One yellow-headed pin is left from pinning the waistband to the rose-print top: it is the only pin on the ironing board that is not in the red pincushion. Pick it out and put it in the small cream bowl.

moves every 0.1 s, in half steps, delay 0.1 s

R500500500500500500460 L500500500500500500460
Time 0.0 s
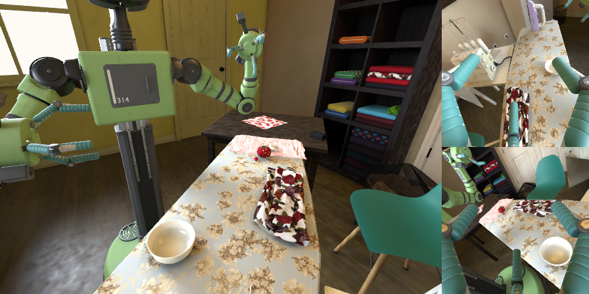C524 R434535343589507546546491412102e346567364 L515503419485529406402487512102e522553493

R509506502499500501460 L501508499501504499460
R520514508497502503460 L504520496505510494460
R537524513497502506460 L508542494508520488460
R552532518496504507460 L514562491513528482460
R565542524493504510500 L515576489516536477467
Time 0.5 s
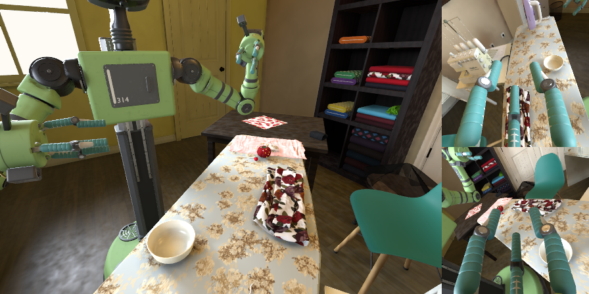C524 R437537344589509545546491412040e346567364 L516506418480532407402490518035e522553493

R573548526492506512500 L516582488517540475500
R579552529492506512500 L516584488519540474500
R580552528493506513500 L518586486520540475500
R582552529493506513500 L519586488520540475500
R580552528491506513500 L519586488520540475500
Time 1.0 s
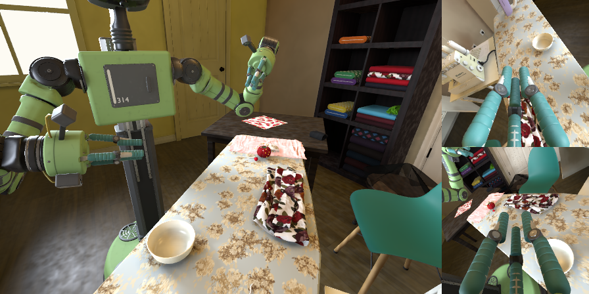C524 R451547349589518542544491411023e352570364 L519522415464547420410502542013e521555492

R582554529491506513500 L518586489519540474500e513472509
R581554530491506513500 L518586489519540474500e516458518
R581554530492506515500 L518586489519540474500e519452518
R581552530493506513500 L519586491519540474500
R580554528492506515500 L521584489519540474500
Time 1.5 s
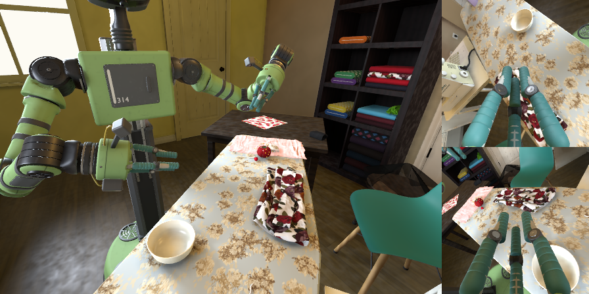C524 R468557355588528537541489410023e361572364 L523539413453564439426509566013e524550494

R580552528492506512500 L521584489519540474500
R580554528491506513500 L522584488519540474500
R582552529491506513500e566508511 L522584491517540475500
R582554529491506513500e569508514 L522584491517540475500
R582554529493506513500 L522584491519540474500e522476461
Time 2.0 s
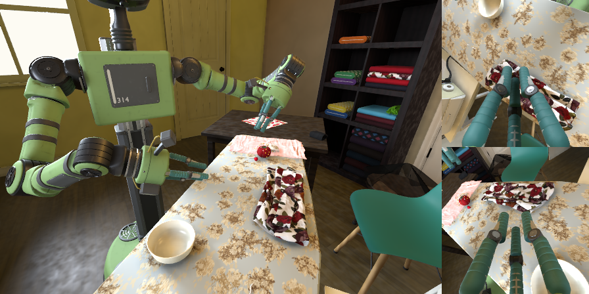C524 R484568360587538532539488409023e372573365 L527556411452578461449511585013e529541492

R579552529492506512500 L522584491519540474500e518492451
R579552529493506513500 L522584488519540474500e515498448
R579552529491506513500 L521584489519540474500e512508443
R582552529491506513500 L521586489519542474500e509508443
R582554529491506513500 L524584489519542474500e506510446
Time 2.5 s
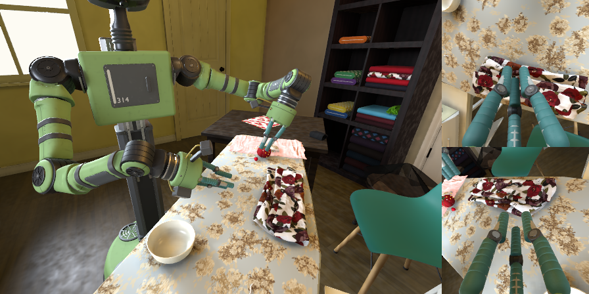C524 R500578366584547527537487408023e386573368 L531572409459590484476506597013e532539482

R581554530491506513500 L524584489519542474500e506506443
R579554529492506515500 L524582489519540474500e503510446
R579552529492506515500 L524582489519540474500
R578550528493506513500 L525582488519540474500
R573548526492504512500 L525582488519540474500
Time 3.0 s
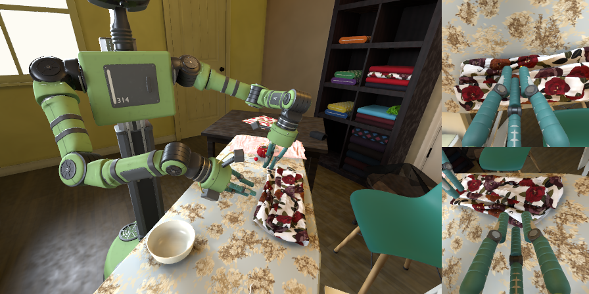C524 R516589372580556521535485407023e401571373 L536589407474596506504495600013e533541471

R565542524493504510500 L524574489516536477500
R555536520493504507500 L518562492513530480500
R539524514 L514542494508522485500
R522514509497502503500 L506524497
R509506502
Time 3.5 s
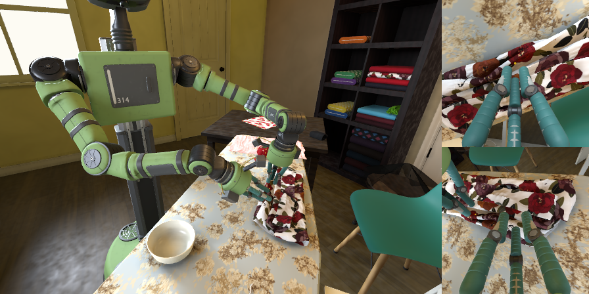C524 R527596376577561517533483407023e414566378 L540602405490598520524483596013e531546462

hold
hold
hold
R503510500 L499508501
R507522501 L496514502
R511540502 L494524503500502500500
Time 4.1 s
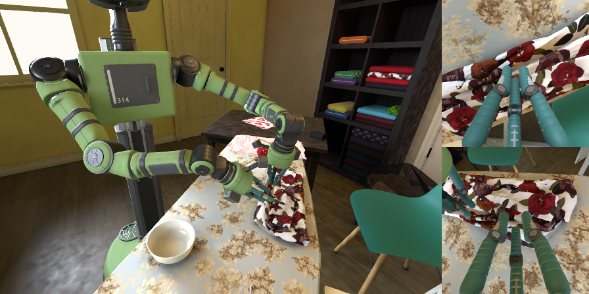C524 R528597376577562516533483407023e415565379 L540602405491598520525483595013e531546462

R516552504 L493528505
R513554504e519488509 L495530506
R510550504e516484504 L495530506
R506542500e511486497 L495526506
R501538499e508490500 L496522504
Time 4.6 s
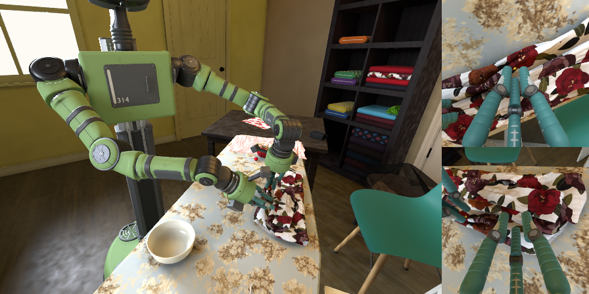C524 R530606377577562517534483407023e418563381 L539608406491598520526483595013e531548463

R501530499e507494501 L497518503
R500522500e506494500 L500514503
R500514500
hold
L500502500
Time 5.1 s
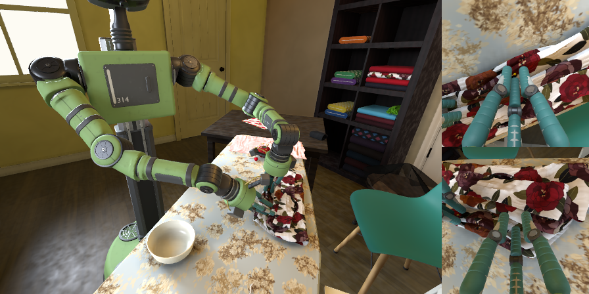C524 R531611377577561516533483407022e419562381 L538611406491598520526483595013e530549463

hold
hold
hold
hold
L501500499500500500493
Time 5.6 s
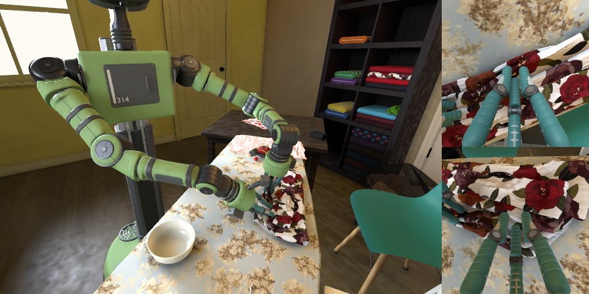C524 R530611377577562516533483407021e419561381 L538611406491598520526483595013e530549463

L501500499500500500493
L501500499500500500493
hold
hold
hold
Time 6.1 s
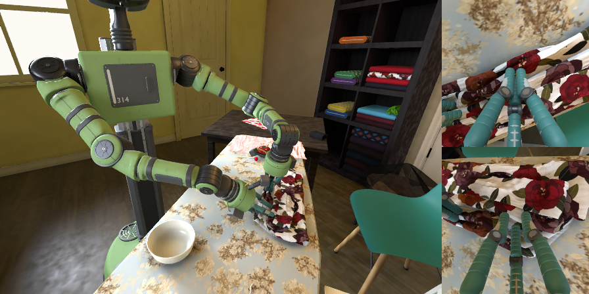C524 R531611377577562516533483407021e420561381 L538611406491598520526483595004e530549463

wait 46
L502498504
L502496510
L505492518
L507488525
L510484531
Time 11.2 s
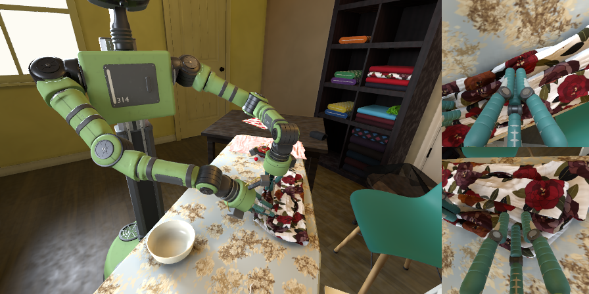C524 R531611377577562516533483407021e420561381 L538611407491598520526483595004e530549464

L511480535
L512478541
L513478545
L512480541
L511484535503500500500
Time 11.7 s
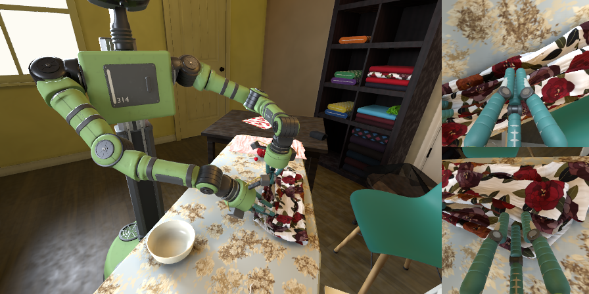C524 R531611377577561517534483407021e420561381 L540607414491598519526484595004e532545471

L507490525
hold
hold
hold
hold
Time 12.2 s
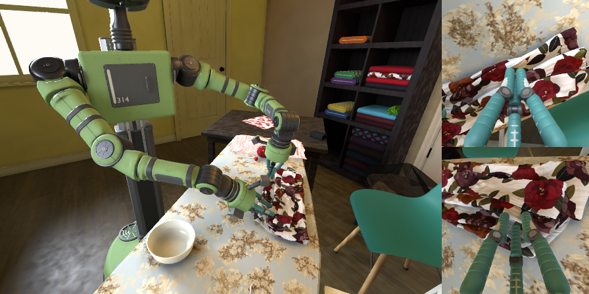C524 R531611377577561517533483407021e420561381 L542605419491598520526483595003e532542475

hold
hold
R493482496 L485492486497500503500
R483460492 L468480470496500507500
R465430487 L441466446492500512500
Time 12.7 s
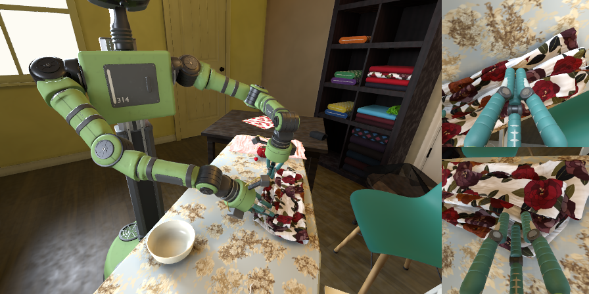C524 R530611377577562516533483407021e419562381 L541605418491598520526483595003e532542475

R450408481 L417454427491500513500
R432406476501500499500 L403456414488500516500
R417418470503498497500 L397462408488498516500e494516435
R399440465504498496500 L394476406489498517500e490520428
R386460461504496493500 L392488404489498517500
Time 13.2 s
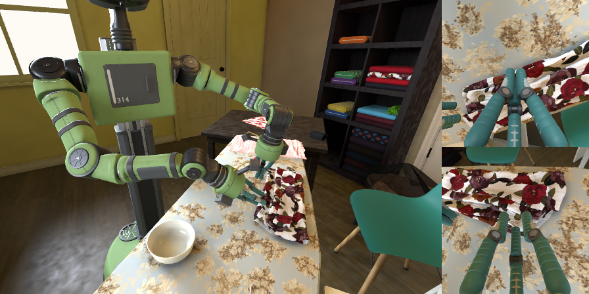C524 R521596373577561516533483407023e407564370 L527597405483598514527491596003e532545467

R376474457505496491500 L390496404489498517500
R372480456505496491500 L388500403488498516500
R371484455507496493500 L388502403489498515500
R371484455507494493500 L389504402489498515500
R371484455507494490500 L389504402489498515500
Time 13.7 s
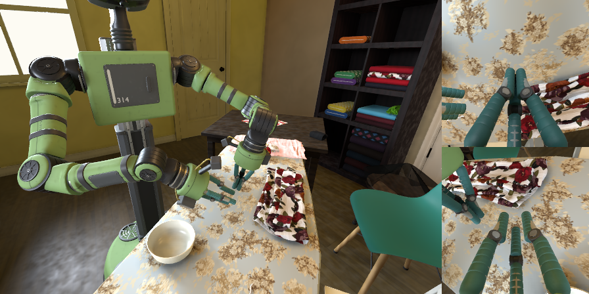C524 R497590365580557519534484407023e383568361 L505596386472596507526501597003e528551451

R371484455507494490500 L389502402488498516500
R371484455507496490500 L389502402488498516500
R369484453505496491500 L390502404488500516500
R369484453505496491500 L392504404489498515500
R370484452505496491500 L394506408488498513500
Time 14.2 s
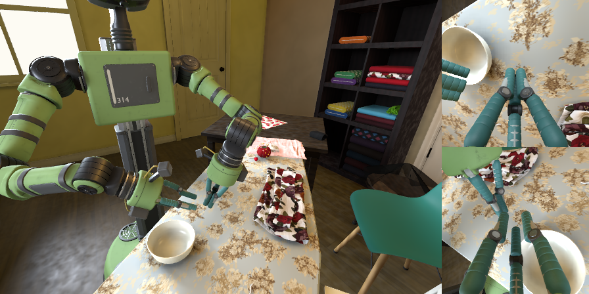C524 R472587356582551524535486408023e357566359 L484597367462592500525510596003e518555435

R370484452505496491500 L407514421489498512500e439518439
R372482453505496491500 L424522435491500510500
R372482453505496491500 L447536457
R375482456505496491500 L463546475496500504500
R391486460505496491500 L477556490
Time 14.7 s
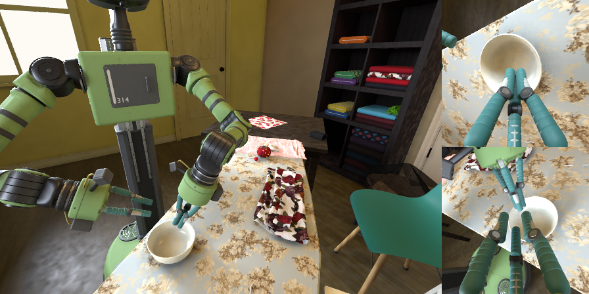C524 R446584347584546527537487408023e335559362 L466600352455589494523518596003e507558423

R414488467 L483558495
R445492477503498494500 L489552498
L493542499
hold
L499514501
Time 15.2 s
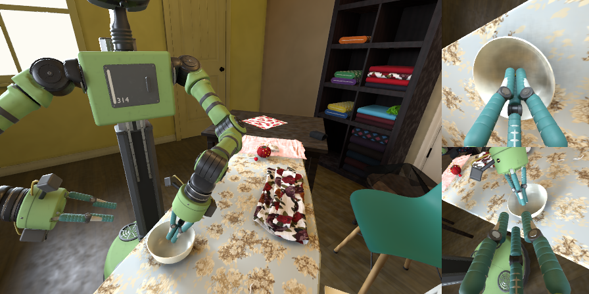C524 R430582341586542530538487408023e325554366 L462610350454588494523519596003e503562422

hold
hold
R500500500
hold
L501500499500500500508
hold
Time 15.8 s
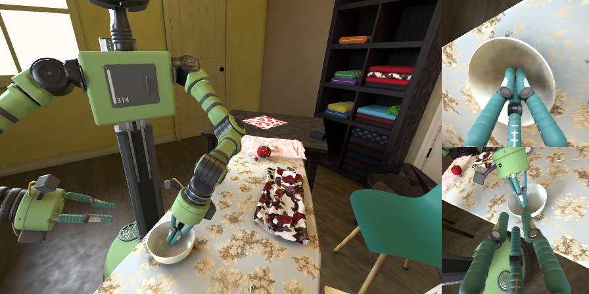C524 R430582341586542530538487408023e325554366 L462612350454588494523519595003e503562423

hold
hold
hold
hold
L500494500
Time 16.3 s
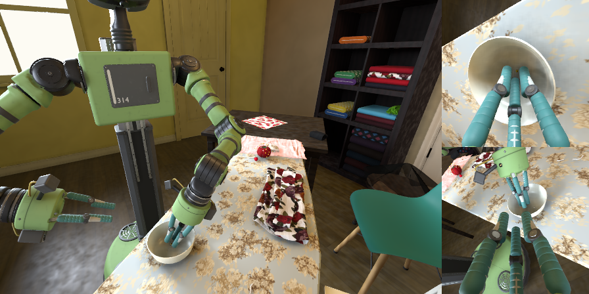C524 R430582341586542530538487408023e325554366 L462612350454588494523519596014e503562422

L501484501
L504468501
L510452501
L514438502
L517430502
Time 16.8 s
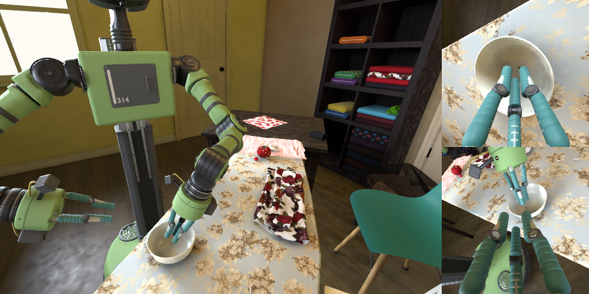C524 R430582341586542530538487408023e325554366 L463607350454588493523519595014e504561422

L520422502500500500526
L521416503
L524418503e518472495
L523428505
L519446503
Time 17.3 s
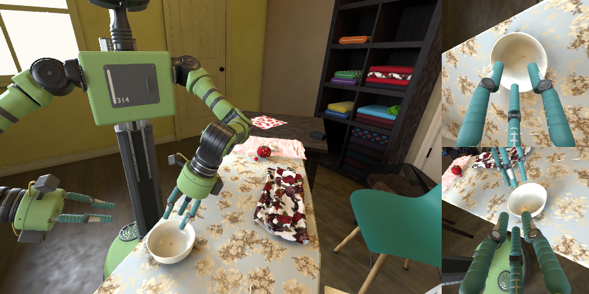C524 R430582341586542530538487408023e325554366 L467591351454588493523519595040e508555422

L511468502
hold
hold
hold
hold
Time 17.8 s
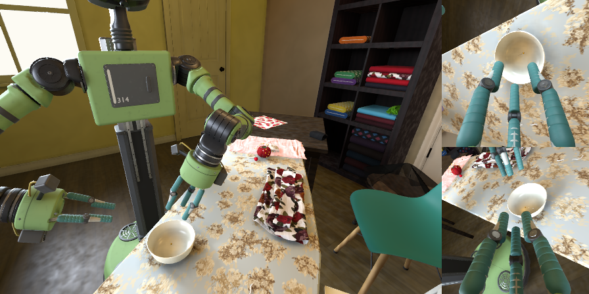C524 R430582341586542530538487408023e325554366 L469586351454588493523519595040e510553421

hold
hold
hold
hold
hold
